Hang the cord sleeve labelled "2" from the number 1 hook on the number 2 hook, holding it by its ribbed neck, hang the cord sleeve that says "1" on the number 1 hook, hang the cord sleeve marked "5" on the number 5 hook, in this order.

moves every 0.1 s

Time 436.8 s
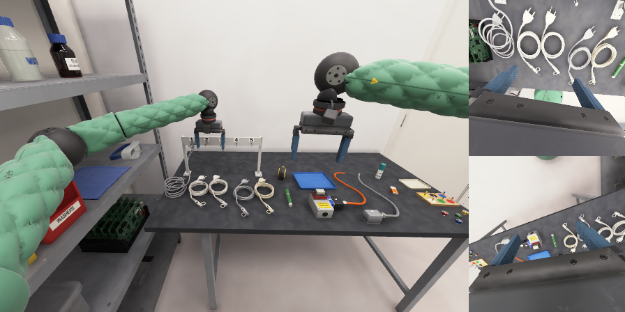C526 R556557362500600500401500515110e664520299 L471587447500600500599500485110e379547361

R500499499500500500494 L500498499
R497500499499500501500 L501498500
R492502500499501504495 L504498501
R485505503497502508500 L508497505
R477508506495503512494 L513495508
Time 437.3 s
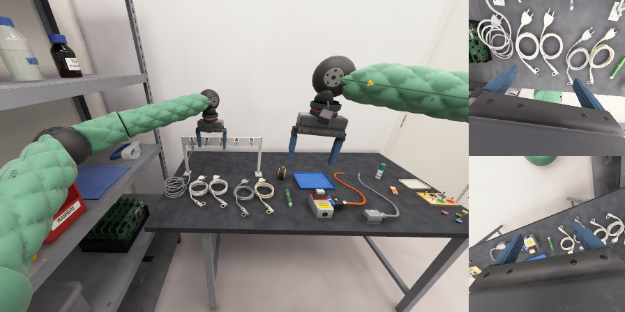C526 R551559364492600496402493517093e663522301 L474586449500600500599500485110e381547362

R468512510492504516500 L517492511
R460513513491506521495e490526521 L518490514501500500500
R454512517489509524500 L519485516
R450509521488512527494 L519480516502500500500
R448509525487514528500e487544524 L518475516503500500500
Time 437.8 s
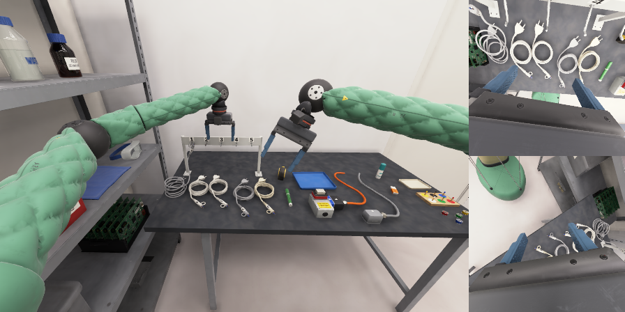C526 R528566373451585483416459537082e658536311 L483579457500600501599500485110e393544367

R450508528486516527495e485544523 L516471516503500500500
R450507530486518526500e482544523 L513465516503500499500
R450508532486520524494e482545521 L509460515504500499500
R451509533486522522500e480544520 L504456513504500499500
R452510533486523521495e480539518 L501452511505500499500
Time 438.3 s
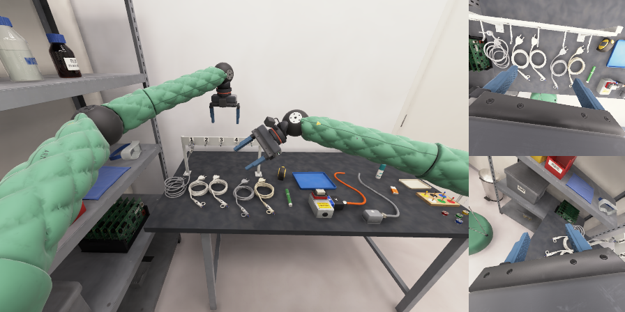C526 R502572390415551489458446573066e650556321 L488559466501600507599500485110e404534369

R455513532485523520500 L498451509505500500500e523479501
R457515532484524519494 L495447508505500500500e522475500
R459516531483524519500 L493447507505500499500e520476500
R464518531483524518494 L491452505505500499500e517482499
R469520532483523517500 L491456504504500500500e518483498
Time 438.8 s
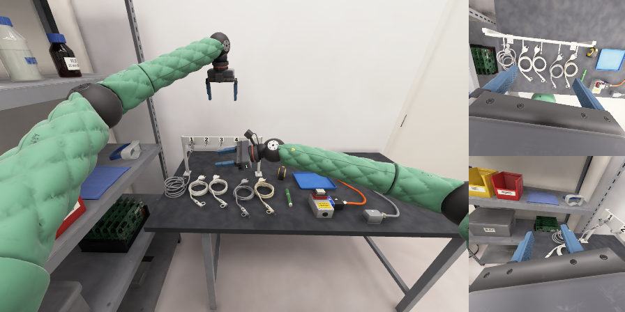C526 R481581408404521518510467594054e640570328 L485533471503599516599500485110e409521367

R472520532483523517495 L491461503504500500500e517484499
R474521533483523516500 L493471501503500500500
R474519536483523515494 L494478500
R473516540485523514500 L497488499501500500500
R471515543486524513495
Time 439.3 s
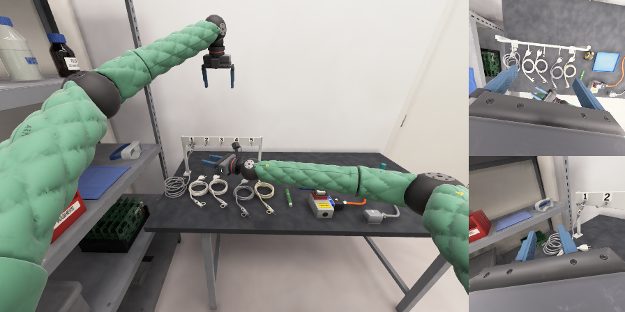C526 R466592429415505552552504585038e625570338 L482521472503598519599500485110e411514365

R468513546487525512500 L500498498
R465511549487526511500
R465510548488527510500
R466511543489529509500
R469511536490531508500
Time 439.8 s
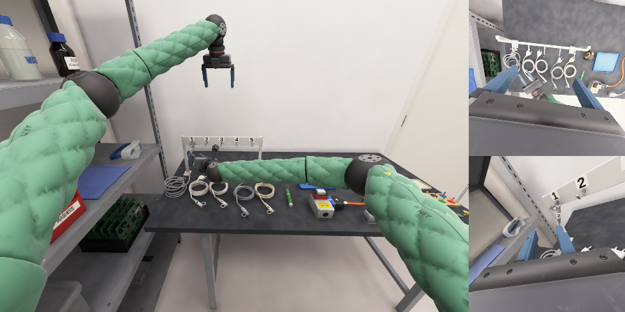C526 R449600454447507585581533548038e592564352 L483522471503598519599500485110e411513365

R471510528491532507497
R474510521493531506500
R478509514495528505500 L502498498
R484508511497524504500
R489507511498519503500
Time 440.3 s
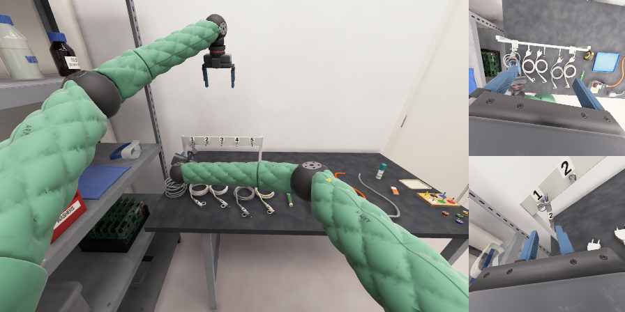C526 R437606464492513599590545501035e556572355 L483521471503598519599500485110e412513365

R492507512499514502500
R496506515500509501500
R500506515500505500500
R501505514
R502503511
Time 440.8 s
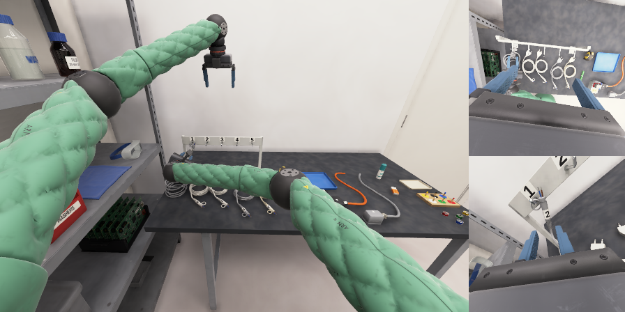C526 R435610473504514599589545490035e540576353 L483521471503598519599500485110e412513365

R502501507
hold
R501499499
L501498498
R501498499
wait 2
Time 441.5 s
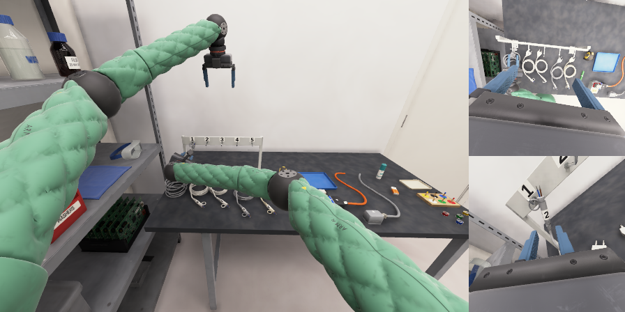C526 R436611474504514599589545490035e539577353 L483521471503598519599500485110e412513365

hold
R502496498 L502497497
R502496497 L502496496
hold
R501498498
L501499498
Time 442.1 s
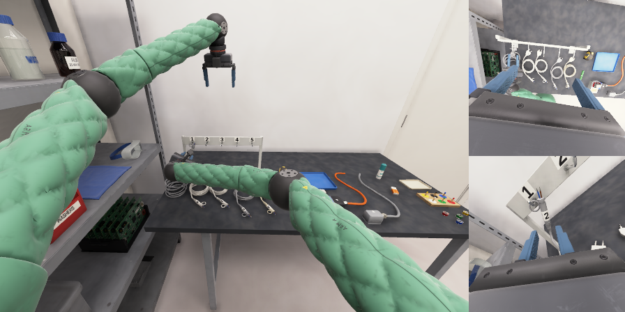C526 R436611474504514599589545490035e540577353 L484521471503598519599500485110e412513365

hold
R501498501
R502499504
R503499508501499500500e484503498
R503500512501499499500
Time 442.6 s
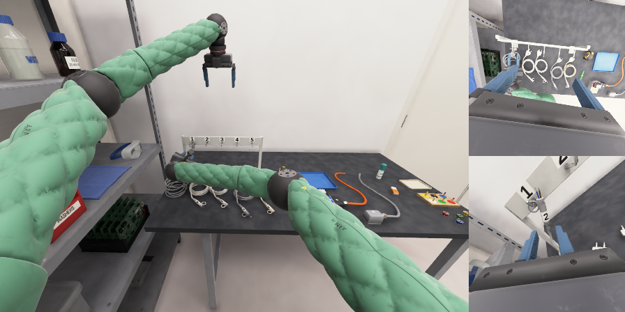C526 R436611476504514599589545490035e539576353 L484521471503598519599500485110e412513365

R502500515
R502500516
R502500515
R502500512
R501499507
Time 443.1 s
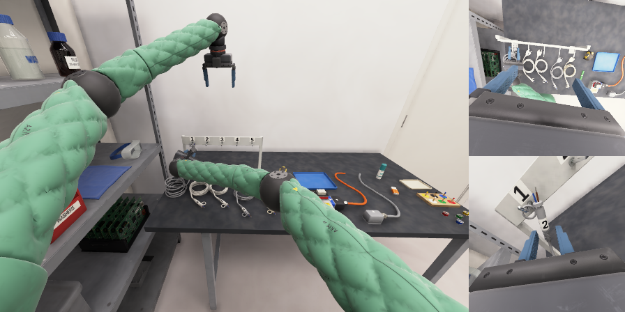C526 R437612485503513599589545491035e532577352 L484521471503598519599500485110e412513365

R502498503
R502498501
hold
hold
R501498498500500500465
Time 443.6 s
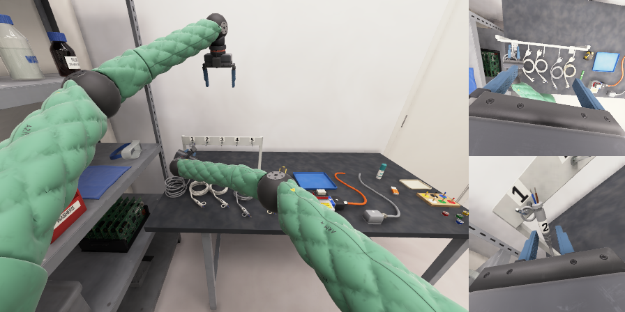C526 R437612487503513599589545491035e531577351 L484521471503598519599500485110e412513365

hold
R501498498
hold
hold
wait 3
R501498497498500500500
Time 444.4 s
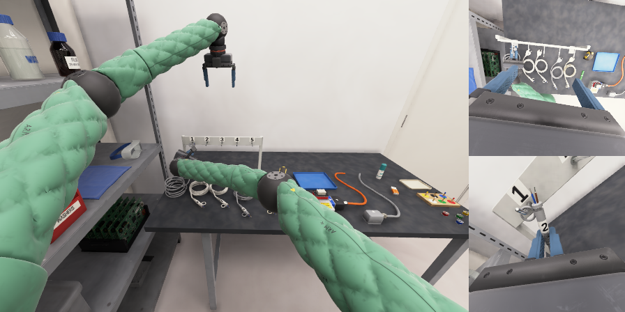C526 R437612487503514599589545491011e531577351 L484521471503598519599500485110e412513365

R501497496497500500500
R502497495495500500500
R503497493492500500500
R503496491490500500500
R502496489489500501500
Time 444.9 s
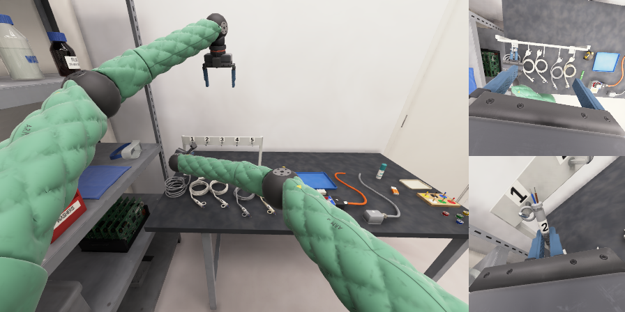C526 R438612484503527596589543485011e534575352 L484521471503598519599500485110e412513364

R501497489488500501500
R501497489488500500500
R501496488488500500500
R501496488489500501500
R501495489490500501500
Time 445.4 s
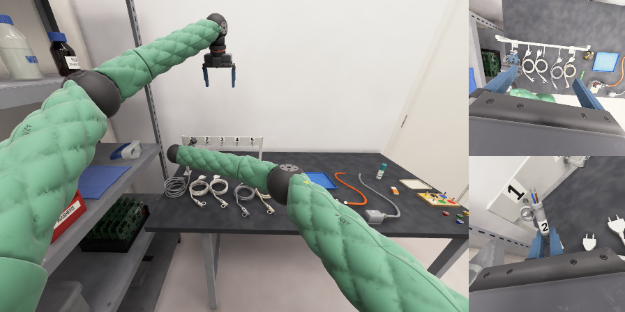C526 R438611478503547588588540476011e538572353 L484521471503598519599500485110e412513365

R500494490492500500500
R501492489494500500500e492497499
R501491488496500500500e495498499
R503490487e499499500
R506491486499500499500
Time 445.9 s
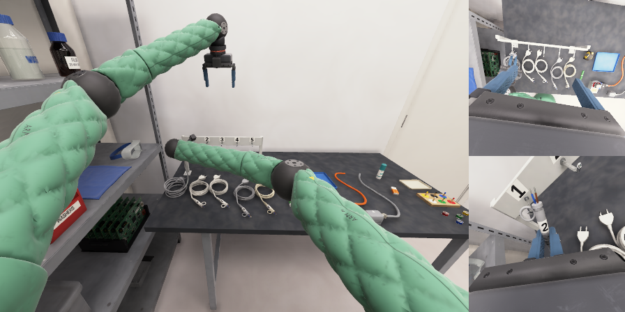C526 R438608473503553584588538473011e541569354 L484521471503598519599500485110e412513365

R515492487499499498500
R525494488499498497500
R536496492500497496500
R541498496500497495500 L502498498
R536499500500497496500
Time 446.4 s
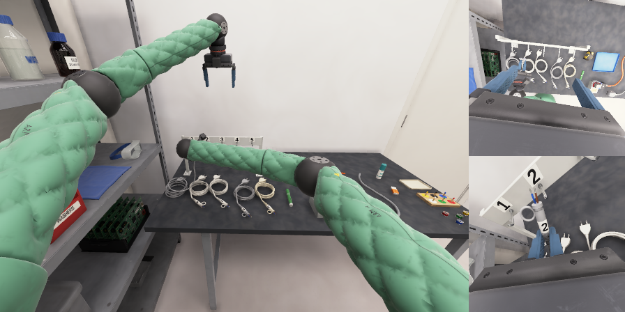C526 R454606469503554584592531477011e558567356 L484521471503598519599500485110e412513365

R529500502500498497500
R516500503500499498500 L500498498
R508499503
L500498498
hold
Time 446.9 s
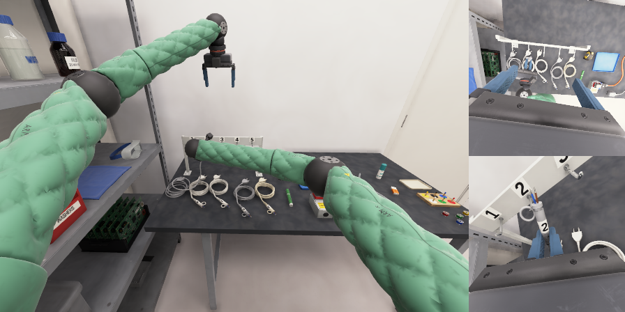C526 R460607470503554584593529478011e565567356 L483521471503598519599500485110e412513364

hold
R502498499
hold
hold
L501499498
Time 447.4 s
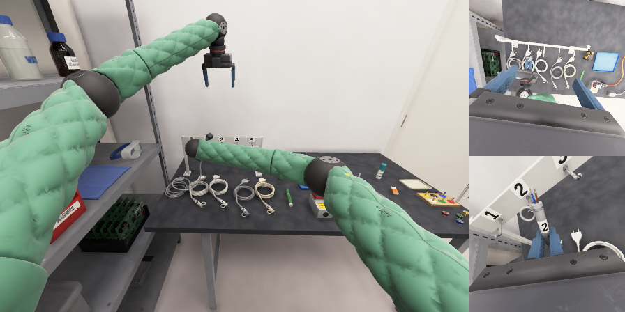C526 R460607471503554584593529478011e565567356 L483521471503598519599500485110e412513364

hold
hold
R501499499499499499500
R501500500
R500501503499500500500
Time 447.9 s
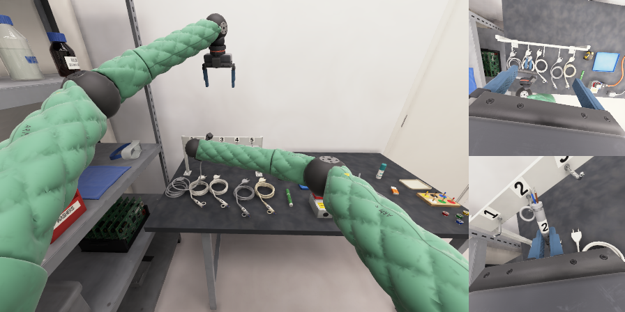C526 R460608471503554584594528479011e565567356 L483521471503598519599500485110e412513365

R500502504499500500500
R501503505
R501503506501500500500
R501503506504500500500
R501503506506500500500
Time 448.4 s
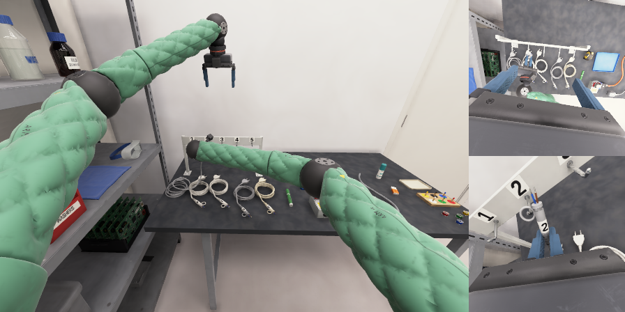C526 R460610475503553585594528479011e562569355 L483521471503598519599500485110e412513365

R501503507507500500500e488508499
R501502507508500500500
R501501508508500500500
R501502509509500500500
R501500510509500500500
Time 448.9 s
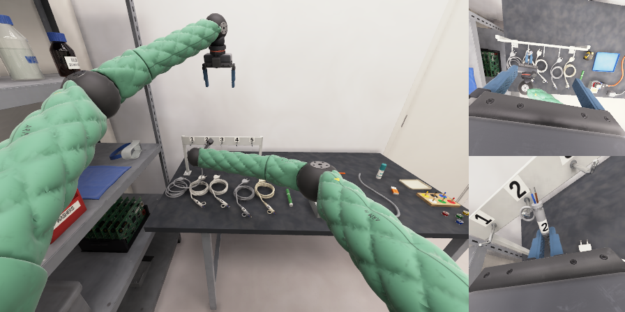C526 R460612480503539592594531484011e560571355 L483521471503598519599500485110e412513365

R501499510508500500500
R502499508507500499500
R501500505505499500500
R501500503
R501500501501500500500
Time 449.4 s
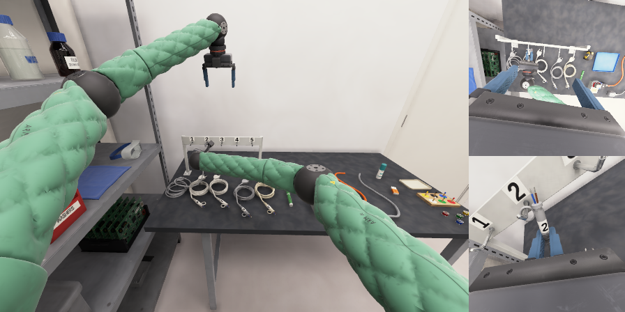C526 R460613484502531595594532487011e558574355 L484521471503598519599500485110e412513364

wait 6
R500498498
hold
hold
hold
R501498499500500500525
hold
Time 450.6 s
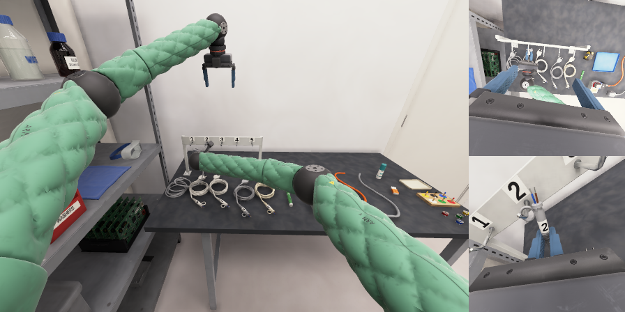C526 R460613485503530595594532487011e558574355 L483521471503598519599500485110e412513365

hold
hold
R501498498
hold
hold
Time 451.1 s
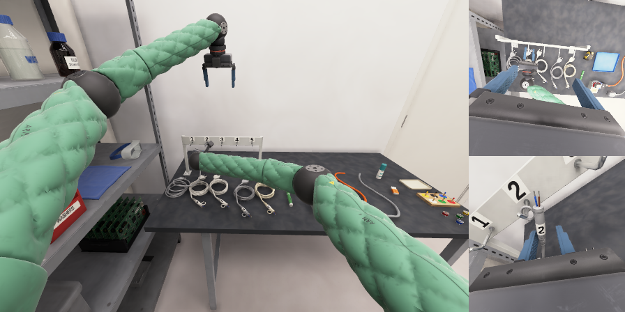C526 R460613484503531595594532487036e558574355 L483521471503598519599500485110e412513365

hold
R501497496
R500496493
R501494488
R501493483
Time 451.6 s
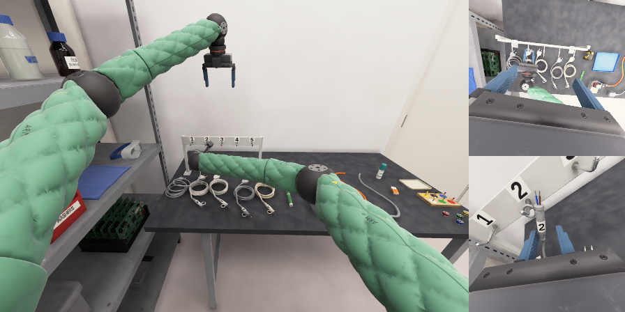C526 R460612481503531595594532487036e560574355 L483521471503598519599500485110e412513364

R502493479498501503500
R503493477496503507500
R504493474493504511500e509506499
R505495474491506514500e508506499
R507496476488508518500e508512498
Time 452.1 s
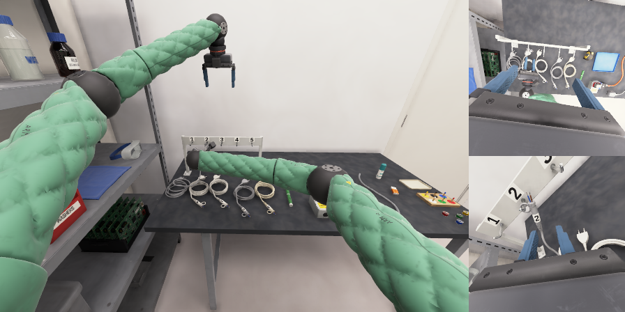C526 R461610470503540592587544478036e568574355 L483521471503598519599500485110e412513365

R508498477485511521500
R511498479483514523500
R510499479483516523500
R511501479483518523500
R511502477483519521500 L501498498
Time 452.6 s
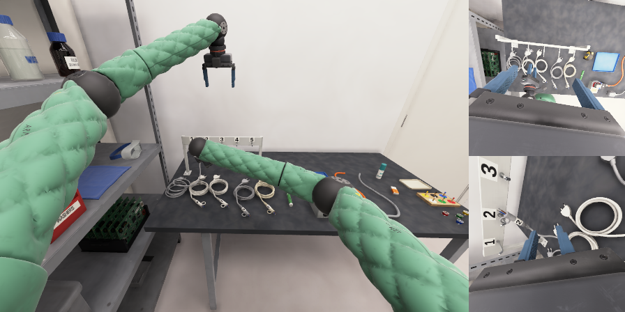C526 R466610457503569573548563439036e573583353 L483521471503598519599500485110e412513365

R511504477483520519500
R512505476482522519500
R512507476482523517500
R512508474482524515500
R512510474483525513500
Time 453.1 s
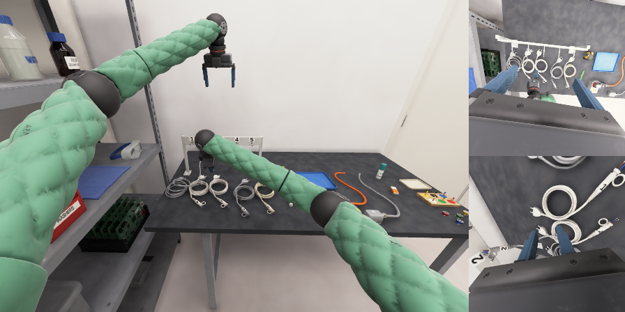C526 R472614446502588548502548412036e573594350 L483521471503598519599500485110e412513365

R512510475483525512500e492518495
R512514475483525510500
R511518477484524508500
R508523480486522505500
R507528482486521504500
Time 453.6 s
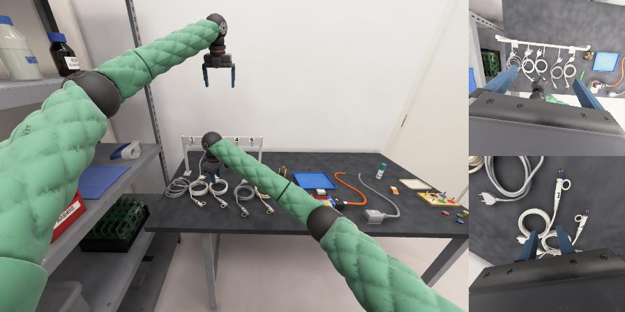C526 R477625433501599517452516414036e571606347 L483521471503598519599500485110e411513365

R506530485488519503500
R506531488490516502500
R504526492492512501500
R503522493494509500500
R502514495497506500500e495502499
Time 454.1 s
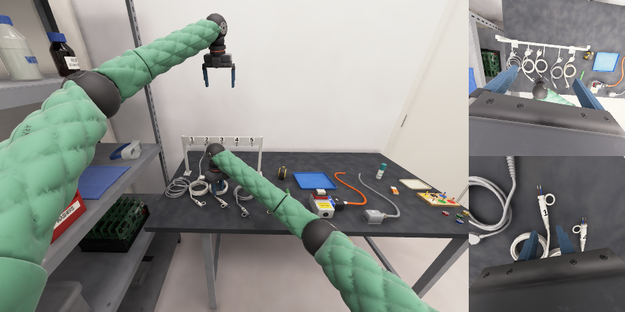C526 R479639429500600502433502426036e567616342 L483521471503598519599500485110e412513365

R502509496498504500500e499496502
hold
hold
hold
hold
R501502499
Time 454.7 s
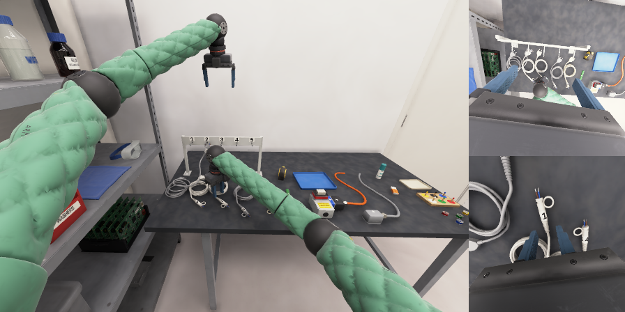C526 R480642428501600500430500429036e568615342 L483521471503598519599500485110e412513365

R501505500
R501511500
R501515500500500501500
R501516499
R501514499
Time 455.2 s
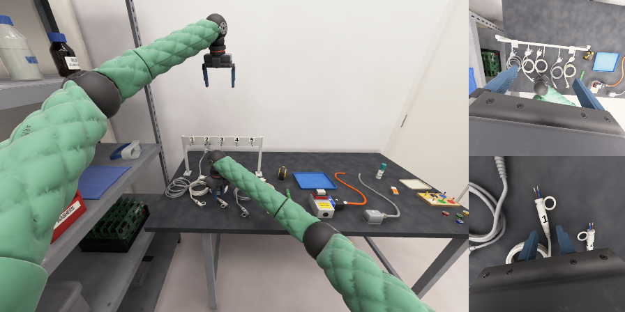C526 R480649428500600500430500429036e568618341 L483521471503598519599500485110e412513365

R501509499
R501504499
R501501499
hold
hold
R500498498500500500464
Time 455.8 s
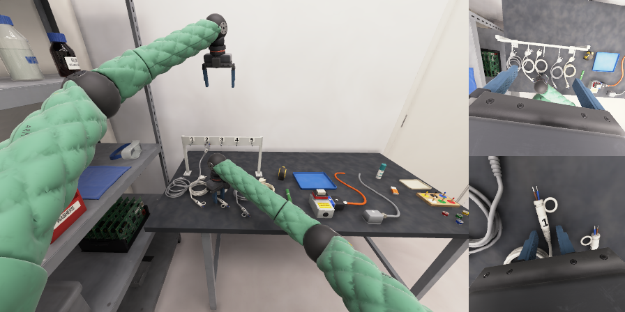C526 R480652429500600500430500429036e568620340 L483521471503598519599500485110e412513365

hold
hold
hold
hold
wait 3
R501495499501499500500
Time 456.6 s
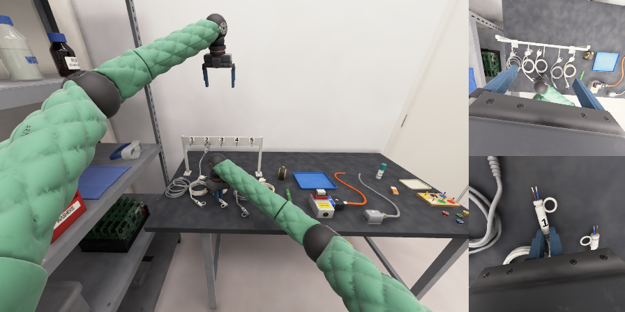C526 R480652428500600500430500429011e568620340 L483521471503598519599500485110e412513365

R501491499501498500500
R501485500502496500500
R500480500503494500500
R498475502505490499500
R496472503506485499500
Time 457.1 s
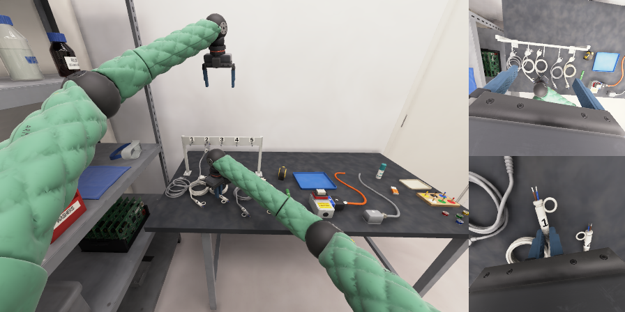C526 R479644429500600505438504422011e570616342 L483521471503598519599500485110e411513365

R495470505508481498500
R494469507510478498500
R492470509511475496500
R491472510512473494500
R490473511513471493500
